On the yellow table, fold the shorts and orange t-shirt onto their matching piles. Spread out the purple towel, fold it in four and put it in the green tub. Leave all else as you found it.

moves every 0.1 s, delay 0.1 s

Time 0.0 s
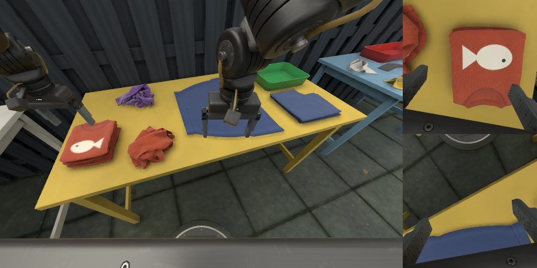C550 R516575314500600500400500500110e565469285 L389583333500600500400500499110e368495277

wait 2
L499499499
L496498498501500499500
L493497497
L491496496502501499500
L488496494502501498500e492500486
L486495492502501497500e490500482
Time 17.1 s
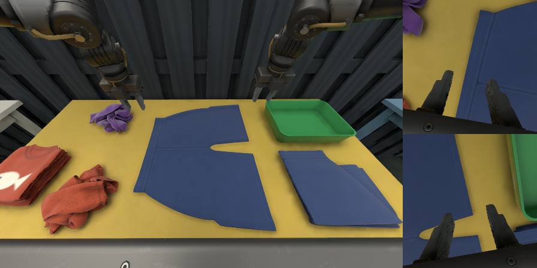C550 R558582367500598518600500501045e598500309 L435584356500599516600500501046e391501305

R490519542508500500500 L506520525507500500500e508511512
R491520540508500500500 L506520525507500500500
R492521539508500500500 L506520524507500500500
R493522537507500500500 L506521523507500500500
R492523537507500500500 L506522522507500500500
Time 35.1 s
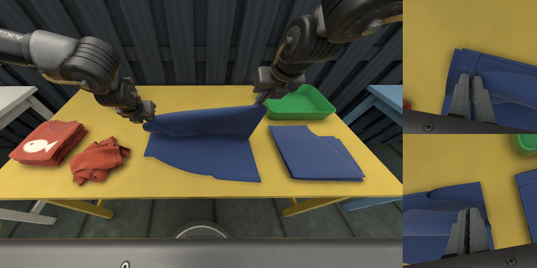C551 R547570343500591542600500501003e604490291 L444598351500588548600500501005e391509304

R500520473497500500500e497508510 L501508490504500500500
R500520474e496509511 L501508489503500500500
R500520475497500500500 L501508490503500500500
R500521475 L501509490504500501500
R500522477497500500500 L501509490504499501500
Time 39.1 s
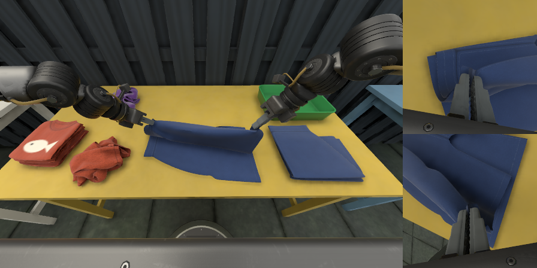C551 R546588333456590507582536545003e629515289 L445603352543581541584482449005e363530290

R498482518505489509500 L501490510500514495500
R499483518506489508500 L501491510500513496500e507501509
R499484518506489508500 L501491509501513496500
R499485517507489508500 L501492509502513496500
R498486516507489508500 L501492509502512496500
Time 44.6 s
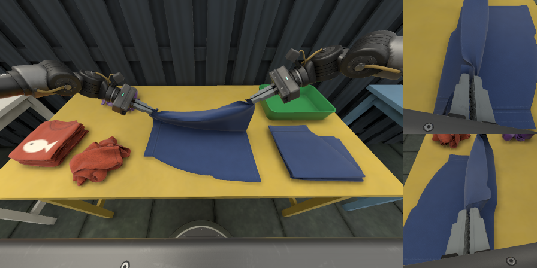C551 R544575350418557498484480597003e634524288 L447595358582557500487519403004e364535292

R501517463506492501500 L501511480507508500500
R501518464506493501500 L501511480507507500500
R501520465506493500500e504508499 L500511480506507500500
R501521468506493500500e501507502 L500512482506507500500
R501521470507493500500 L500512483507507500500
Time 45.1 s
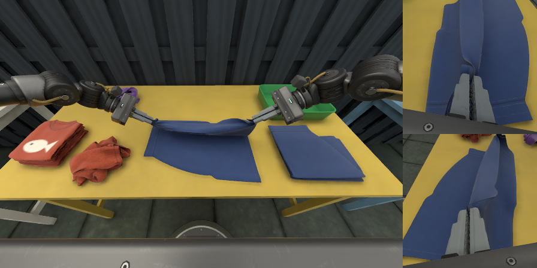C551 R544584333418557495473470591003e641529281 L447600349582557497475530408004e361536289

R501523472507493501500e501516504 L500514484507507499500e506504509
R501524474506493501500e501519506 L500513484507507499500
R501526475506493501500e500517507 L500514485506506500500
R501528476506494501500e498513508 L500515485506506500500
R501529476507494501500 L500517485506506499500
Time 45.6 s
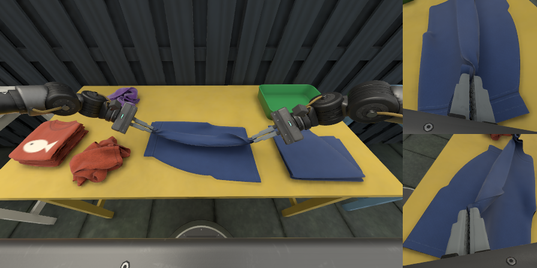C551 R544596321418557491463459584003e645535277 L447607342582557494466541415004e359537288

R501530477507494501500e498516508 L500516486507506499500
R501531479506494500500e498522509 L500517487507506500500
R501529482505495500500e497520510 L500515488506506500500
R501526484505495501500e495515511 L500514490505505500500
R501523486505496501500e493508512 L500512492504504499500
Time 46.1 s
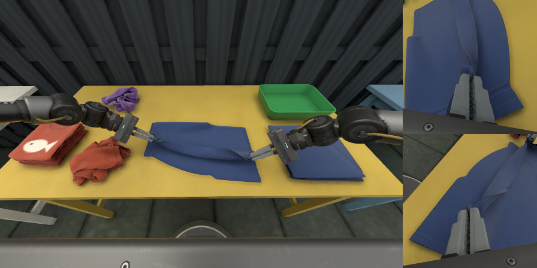C551 R544610311418556489456451575003e647544275 L447614336582556492458550424004e359540288

R501518490504497500500e493508512 L500510494503503499500
R501512493502498500500e493506512 L500507495502502500500
R501507496 L500504496
hold
hold
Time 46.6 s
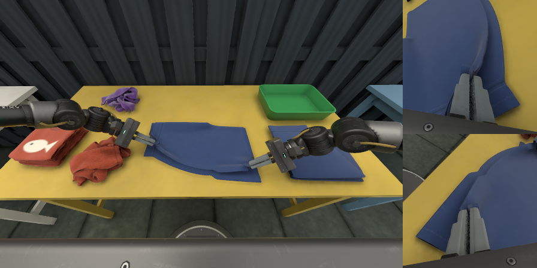C551 R545617308418556489454447572003e647548275 L447618335582556491456553427004e359542288

hold
hold
L500500499
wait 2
R501502497501500500532 L499501498501500500531
R502504496 L498502497
R502505495 L498502495
R502505494 L498502495
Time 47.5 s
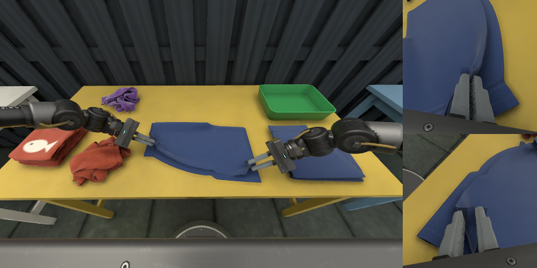C551 R545617308418556489454447571023e648548275 L447618334582556491456553428007e359542288

R502505494 L498502496
R503504495 L498503496
R502503497
hold
hold
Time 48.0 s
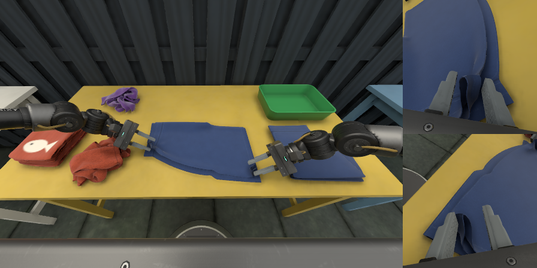C551 R546619306418556489454447571035e648549274 L446619333582556491456553428035e358543287

hold
R505497498500500499500 L496497498500499501500
R510494497499501497500 L491493496499499502500e502500503
R518489496498502496500e504497493 L484487495498498504500e499498498
R523485495498503495500 L479483494497497505500
R522483496496504494500 L480481494496496507500
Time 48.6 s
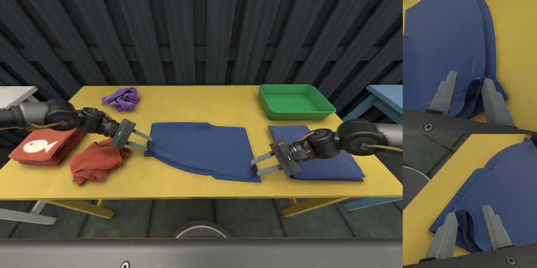C551 R549617306420559489453449572035e650548270 L443617332581558492455551426035e356542283

R517482497495505493500 L485481494495495507500e501490499
R510483499494506492500 L491483494493494508500e504493504
R504483500494506492500 L496485495493494508500e507493509
R501484501493507492500 L500485495493493508500
R500485501493508492500 L501486495493492508500
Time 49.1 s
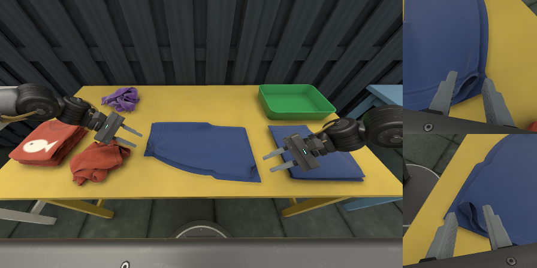C551 R556608305426567491455461580035e653544263 L436608330574567493457539418035e352537277

R500486503493508492500 L501486495492492508500
R500486504492509492500 L501487495492491508500
R499486506492510492500 L501487496492490508500
R499486507492510492500 L501488496492490508500
R499487508492511492500 L501489496492489508500
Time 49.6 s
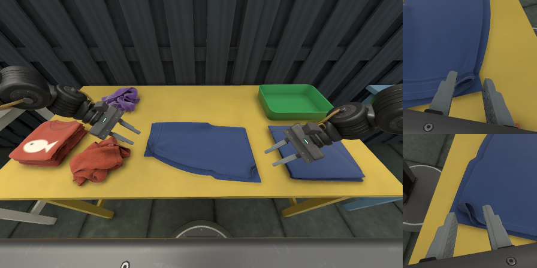C551 R556601308435575492463478590035e650537267 L436601329566575494466522409035e353531276

R499488509492512492500 L501490496492488508500
R499490511492513492500 L501491496492487508500
R499491512492513492500 L502492496491487508500
R498492513492514492500 L502493497491486507500
R498493514492514492500 L502494498492486507500
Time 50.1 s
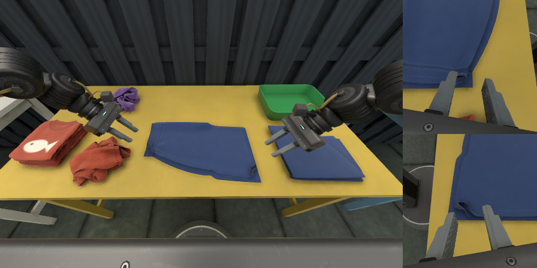C551 R556595313444583494481495598035e645529274 L436596328556583495484505401035e356526278

R498494514493514493500e478483526 L502496497492486507500
R498496512494512494500e480485523 L502498497493488506500
R499497509495510496500 L502499498495490505500
R499499506496507497500 L501500498497493503500e513493514
R500499503498504498500 L501500498498496502500
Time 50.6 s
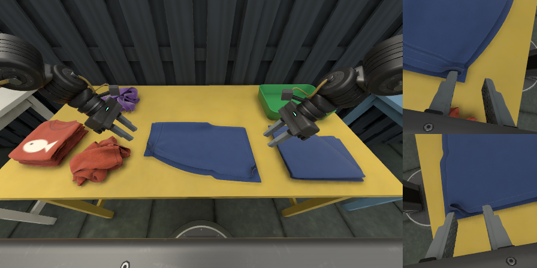C551 R555592320452588495502507600035e639522280 L437594327548588496506492400035e359521280

R500500500
hold
hold
R498501501500502500520 L503500498499499500520
R495501505499504499500 L506500496499497501500
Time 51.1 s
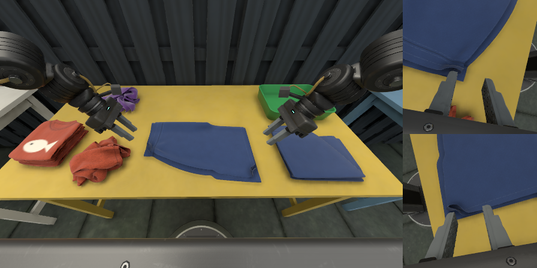C551 R555592321454589495506509599035e638521282 L437594327547588496509491401035e360520281

R491501509497506497500 L510501495498494503500
R489500512496508496500 L513501494497491504500
R485501516496511495500 L517501493495489504500
R483502518496513495500 L520502492495488505500
R481503520495514495500 L522502491495486506500
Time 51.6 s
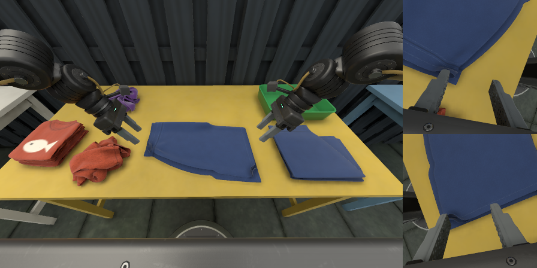C551 R550592328458591496520514597055e632518288 L443594325542591497523486404055e363518284

R481503521495515494500 L523503491495485506500
R479504522495516494500 L524504491494484506500
R478505521496516494500 L525504491495484505500
R478506520496516494500 L525505492495484506500
R478506519496516494500 L526505492496484506500e536491526
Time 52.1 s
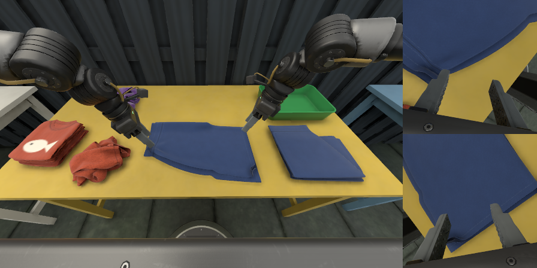C551 R540594339467594498546518587055e617515300 L454596322534594499548482414055e374513293

R478507519496517494500 L526506492496484506500
R478507519497517494500 L526506492496483505500
R478508518497517494500e454503523 L526506492496483505500
R477508517497517494500e453504521 L526507492496483506500
R477509516497517495500e452507520 L526507492496483506500
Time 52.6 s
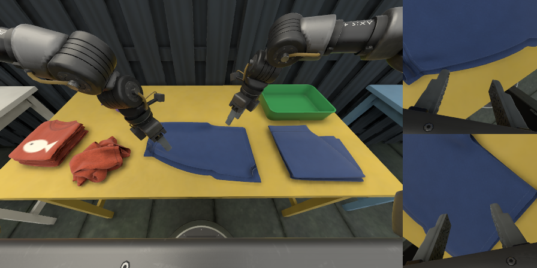C551 R529597349476597499570518569055e599514311 L466599319524597500572482433055e391508303

R477509516497517495500 L527508493497483505500
R478510516498517494500 L528508494497483505500
R478510515498517494500 L527509494497483505500
R477512514498517494500 L527511493498483506500
R477515514498517495500 L527513493498483506500
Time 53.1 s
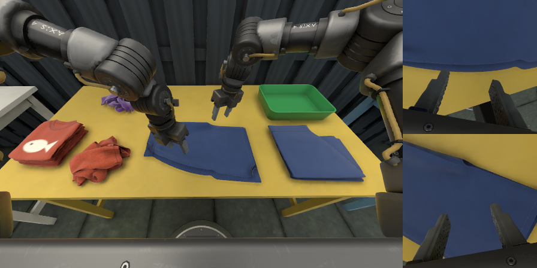C551 R517601358486599500588513545055e579515317 L479603317515599500589486457055e411506310

R477520513498517494500 L528517493498483506500
R478523512499517494500 L528520495498483505500e543516512
R478525509499516494500 L527523495499484505500
R479525508500515495500 L525523495500484505500
R482524506500514496500 L523521495500486504500
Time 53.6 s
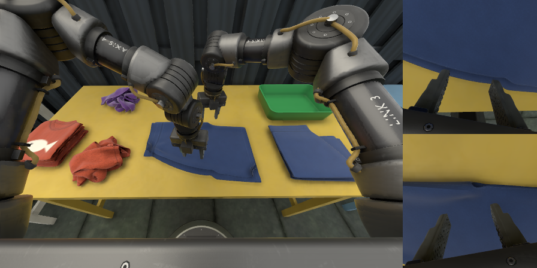C551 R506611365495600499598505518055e558523321 L492611315505600500599495484055e433510315

R485522504500512496500 L520518496500488503500
R489517502500509497500 L515514496500491502500
R493512500500506498500 L510510497500494502500
R498506497500504499500 L506506497
R501504495500502499500
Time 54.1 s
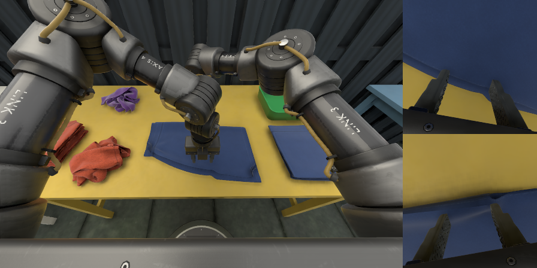C551 R499619369500600500600500502055e543531321 L500619314500600500600500501055e447516317

hold
hold
hold
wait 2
R504503495
hold
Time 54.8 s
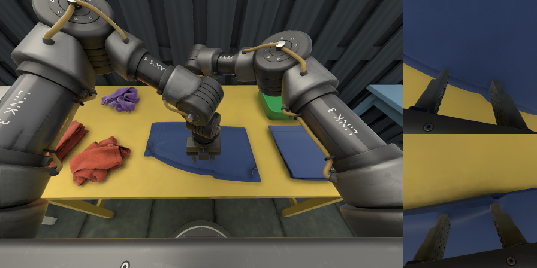C551 R499619369500600500600500501055e542532321 L500619314500600500600500501055e448517317

hold
R503502495
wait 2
R503503494 L500501498
R503504493 L500502498
R503505492 L500504498
R502506492 L500505498
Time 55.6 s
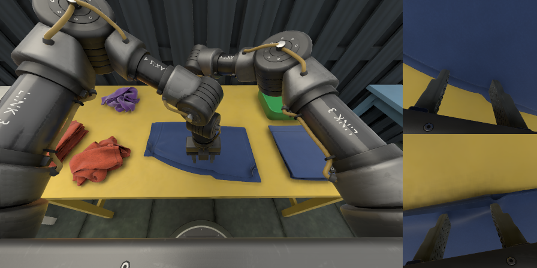C551 R499619369500600500600500501055e542532321 L500619314500600500600500501055e448517317

R502507492 L500506497
R502508492 L500506497
R503508492 L500507497
R503508492 L500507498
R503508493 L500507498
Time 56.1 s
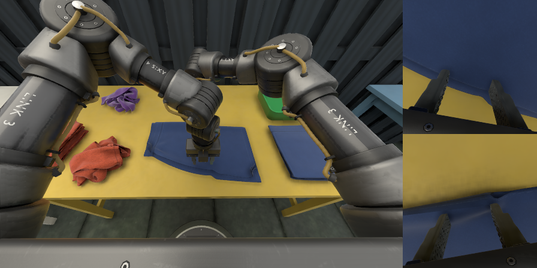C551 R499622367500600500600500501055e543533322 L500622314500600500600500501055e448519318

R502508494 L501506498
R502508495 L501506498
R502508495 L501507498
R502508495 L500507498
R502508495 L500507498
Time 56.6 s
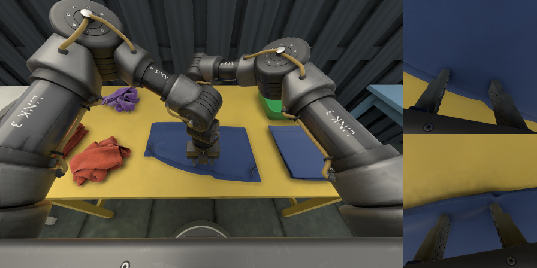C551 R499625367500600500600500501055e543535322 L500625314500600500600500501055e449521319

R503508496 L500507498
R503508496 L501507498
R503508495 L501507498
R502508495 L501507498
R503509495 L500507498
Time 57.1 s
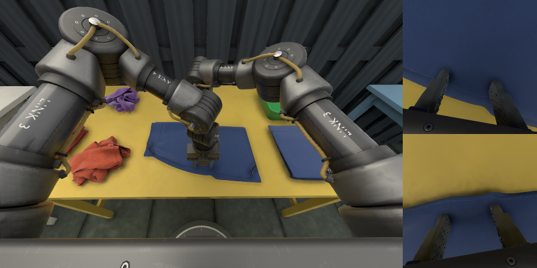C551 R499628367500600500600500501055e543537322 L500628313500600500600500501055e450524320

R502501495 L500500499
hold
hold
R503503495
hold
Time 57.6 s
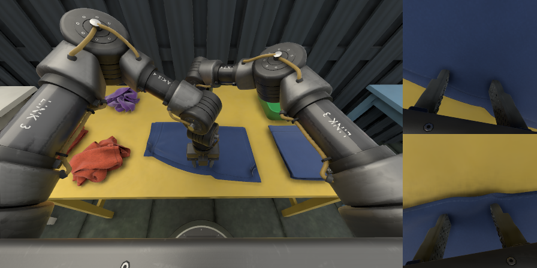C551 R499628366500600500600500501055e543537322 L500628314500600500600500501055e449524320

L500501498
hold
R503504496 L501502498
L501503498
R502504495
R503505495
L501503498
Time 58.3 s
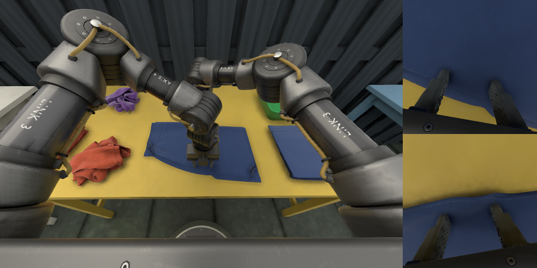C551 R499628367500600500600500501055e543538323 L500628314500600500600500501055e450524320

hold
hold
R503505496499500499490 L500503498500500500490
R503505495499500499490 L500503498500500500490
R502505495499500500490 L500503498500500500490
R503505496500500500490 L501504498500500500490
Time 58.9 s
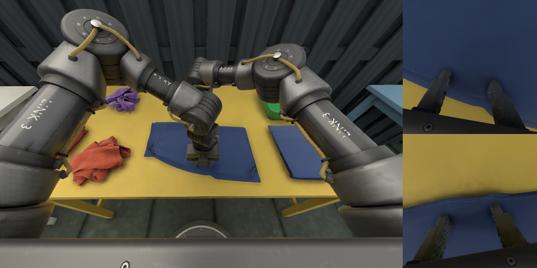C551 R499628367500600500600500501053e543538323 L500628314500600501600500501045e450524320

R503506496500500499490 L501504498499500500490
R503505496499501499490 L501503498499500500490
R503505496499501499490 L500503498499500500490
R503506496499500499490 L500504499500500500490
R503506496500500499490 L500504499500500500490
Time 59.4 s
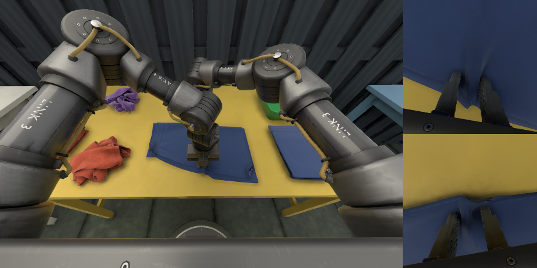C551 R499628367500600500600500501029e543538323 L500628314501600500600499501026e450524320

R503505496499500500490 L500503498500500501491
R504505496499501500490 L500504498500500501491
R504506496499501499491 L500504498499500500495
R503506495500500499494 L500503498499499500495
R503506496500500499495
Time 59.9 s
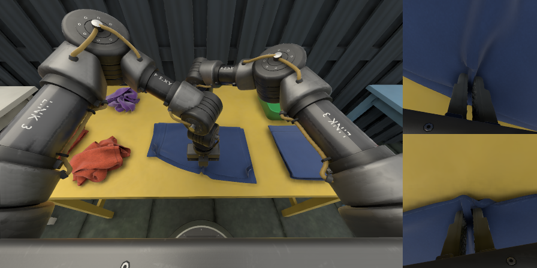C551 R499628367500600500600500501010e543538323 L500628314500600501600500501008e450524320

R503505496499500500495 L500504498
hold
R503506496
hold
hold
hold
R503505496
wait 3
L500503498
R503501496e485508498 L500499498e496502503
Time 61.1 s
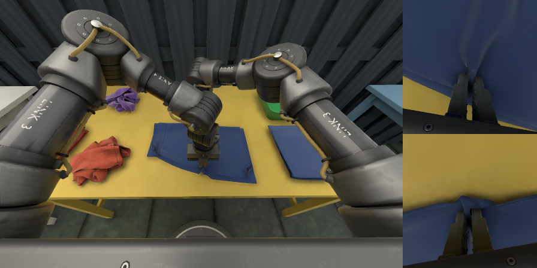C551 R499628367500600500600500502007e543538323 L500628314500600500600500501008e450524320

R503493496e485500498 L500491498e496494503
R503484496e485492498 L500482498e496485502
R502476495e486486498 L500474498e495479501
R502474495e486485498 L500473497e495479501
R502476495e486487498 L500475498e496481502
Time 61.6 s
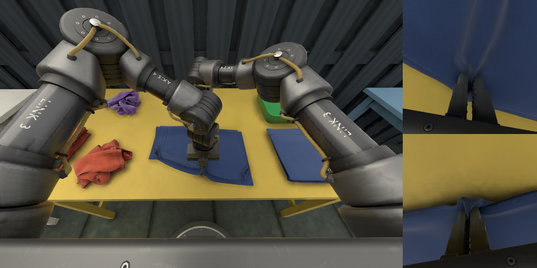C551 R499627366500600500600500502004e543538322 L500627313500600500600500501008e449525319

R502480495500501499490e485489498 L500478498e497483503
R503479496e485487498 L501477498e496481502
R503480496e485488498 L501479498e497484502
R502480495e485490498 L501479497e496484502
R502482495e485491498 L500481497e496486503
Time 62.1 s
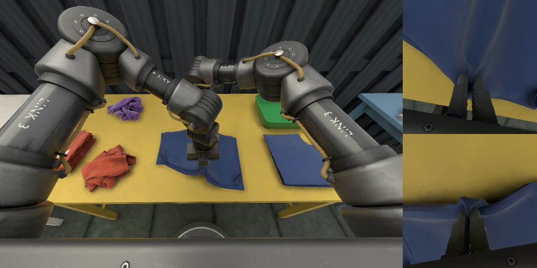C551 R499627366500600500600500501003e543538322 L500627313500600500600500501008e449524319

R502487495e485494499 L500485498e497488504
hold
hold
hold
hold
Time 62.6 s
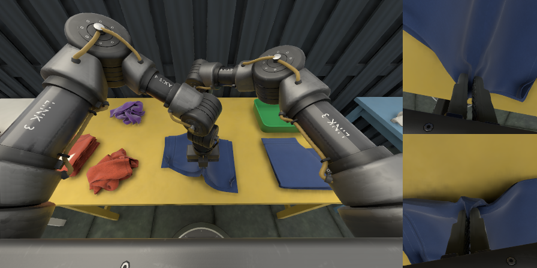C551 R499629366500600500600500501003e543539322 L500629313500600500600500501008e450525320

hold
hold
hold
hold
R503498495 L500497497
R503493495 L500492497
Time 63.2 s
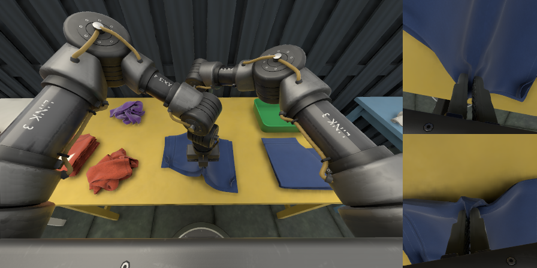C551 R499629366500600500600500501003e543538322 L500629313500600500600500501008e450525319

R503487495500500500500 L501486497
R502483494 L501481497
R503478494 L501475497
R503474494 L500471496
R503469495 L500467497
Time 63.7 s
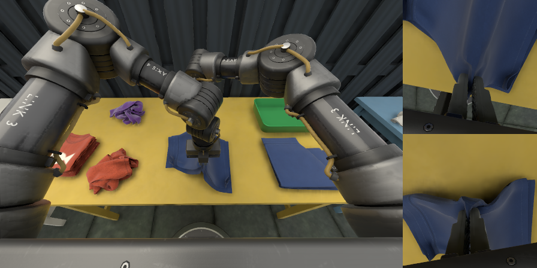C551 R499620366500600500600500501003e545533321 L500620313500600500600500502008e448520318

R502466494e482482491 L500465497500501501500
R504463494500502499500e483479490 L499461497500503501500
R507460494500505499500e485480490 L497458497500505500500
R510459494499508500500e487480490 L494457497500507500500
R512462494499511500500e488483491 L491460498500510500500
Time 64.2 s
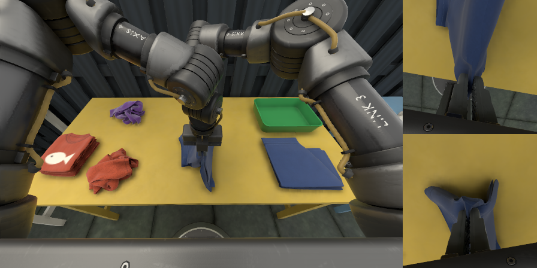C551 R500601366500600501600500498003e545520318 L499601313500600500600500497008e444506313

R514469494499512500500e490487492 L490467498500512501500
R514476494499514500500e491492494 L489474499500513501500
R516481493499515499500e494495495 L488479500500514500500
R516483492500516499500e496496497 L487481502499515500500
R517486490500517499500e499497498 L486483502499517500500
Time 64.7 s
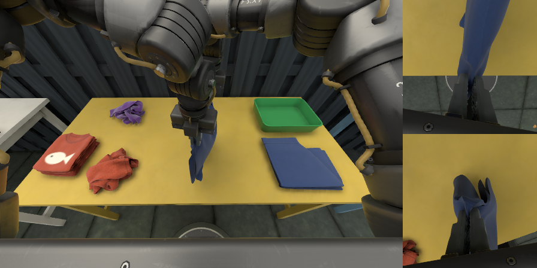C551 R506587365500600500597500476003e549507313 L493587314500600501597500476008e435495306

R517488489499518500500e500497498 L485485503500518501500
R517489489499519500500e500497498 L485486503500518501500
R517490489499519500500 L486488504500518501500
R516492489500518500500 L488490505500518500500
R514494488500517500500e500503502 L488492506500517500500
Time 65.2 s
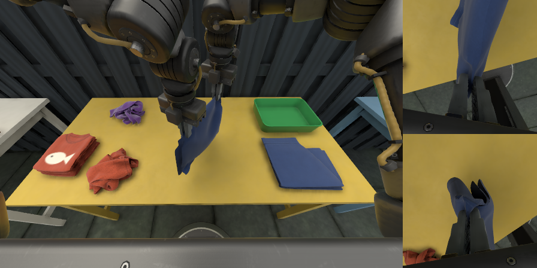C551 R513580362500600500586500448003e557500310 L486580317500600500585500448008e427490302

R513494487499517499500e497500499 L489492506500517500500
R513493487499517499500e498500499 L489492507500517500500
R512493486500517500500 L489492507500517500500
R511495485500517500500e501500500 L490494508500516501500e500500500
R512496485500517500500 L491495509500516501500e502500501
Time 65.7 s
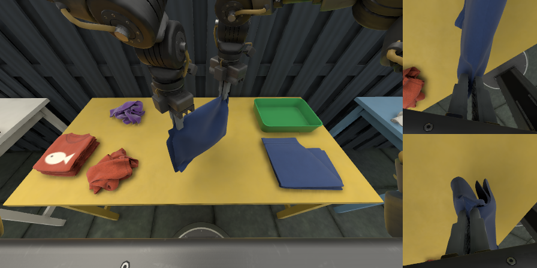C551 R519576357500600501568501426003e565496308 L480576321500600500567500426007e422487299

R511497484499517500500 L492496510500516501500e503502502
R509498484499517500500e500503502 L492497510500517500500e503504504
R508499484499517500500e497500500 L493498511500517500500
R507499484500517499500 L494499511500517500500
R505500483500516500500 L495500510500517500500
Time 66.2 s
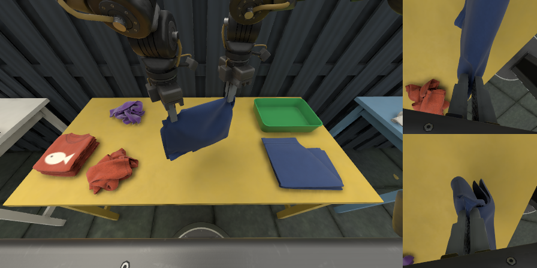C551 R524574351499600500544501410003e572493304 L476574328500600500544500410007e419485296

R505501483500516500500 L496500510500516501500
R505502484499515500500 L497500510500515501500
R504501485499514500500e496504504 L498501510500514500500
R503501486500513500500e494500501 L498501509500513500500
R502500487500511500500e493500501 L498501507500511500500
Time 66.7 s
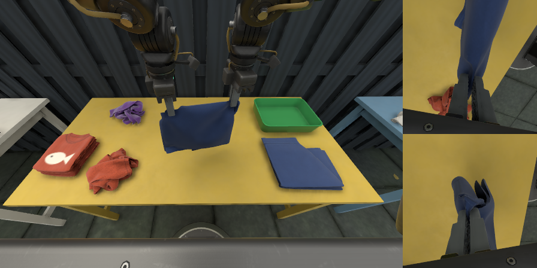C551 R525574345499600500520500402003e577492303 L474574334500600500519500402007e420485296

R501501488500509500500 L499500505500509500500
R501501490500507500500 L500500503500507500500
R501501493500505500500 L501500502500505500500
R501501495499503500500
hold
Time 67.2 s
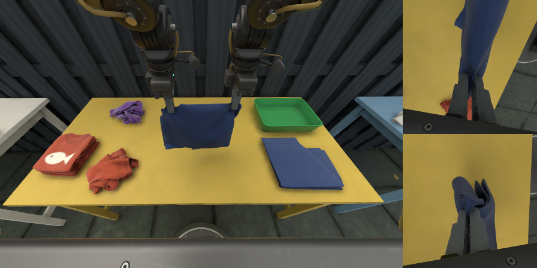C551 R526574341499600501507501400003e579491301 L473574337500600500506500400007e421485297

L500501497
hold
hold
hold
hold
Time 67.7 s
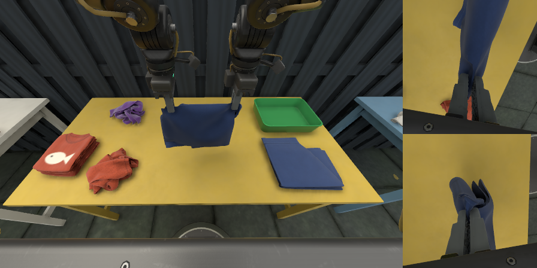C551 R526574341499600500507500400003e580491301 L473574337500600500506500400007e421485297

R500501496
hold
hold
hold
R500500497
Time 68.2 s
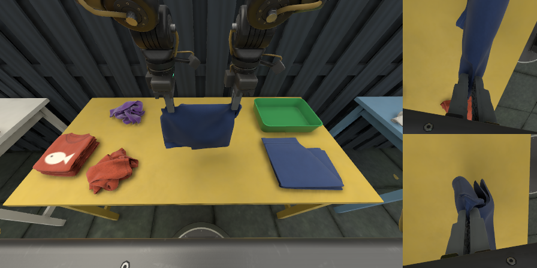C551 R526574341499600500507500400003e580491301 L473574337500600500506500400007e421485297

hold
hold
hold
hold
hold
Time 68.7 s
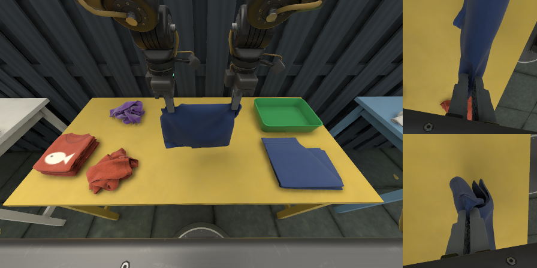C551 R526574341499600500507500400003e580491301 L473574337500600500506500400007e421485297

R500501497
hold
hold
hold
hold
